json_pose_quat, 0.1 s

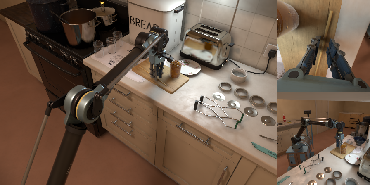R 792 692 50, 0 0 -100, -82 -57 0, 26. Camera 621 -323 858, 5 73 -68, 100 -8 -2
{"arm": {"position": [0.792, 0.692, 0.050], "rotation": [0.002, -0.886, 0.464, 0.002], "gripper": 0.026}}

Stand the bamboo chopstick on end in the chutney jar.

{"arm": {"position": [0.792, 0.691, 0.045], "rotation": [0.001, -0.886, 0.464, 0.003]}}
